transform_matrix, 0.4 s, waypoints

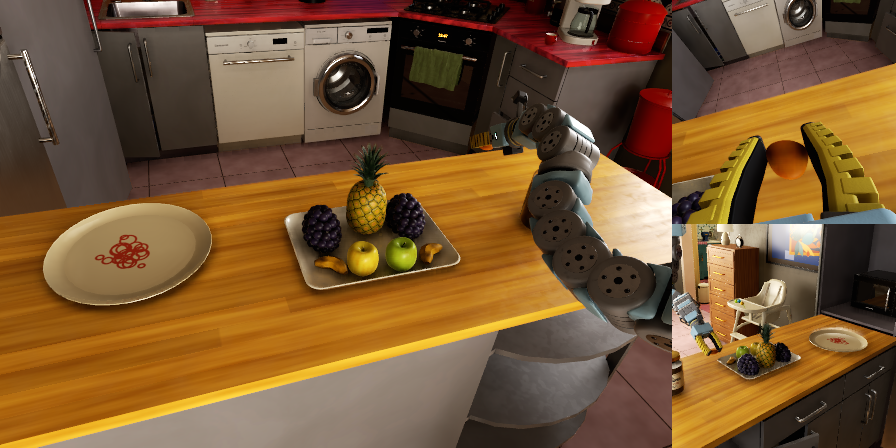R 842 248 197, 69 45 -57, 54 -84 0, 38. Base. Camera -323 352 738, 78 18 -60, 26 -97 4
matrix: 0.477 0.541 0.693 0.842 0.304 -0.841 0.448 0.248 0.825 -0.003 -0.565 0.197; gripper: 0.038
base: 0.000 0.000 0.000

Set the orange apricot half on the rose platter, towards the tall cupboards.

matrix: 0.479 0.536 0.695 0.834 0.301 -0.844 0.444 0.246 0.825 -0.004 -0.565 0.290; gripper: 0.034
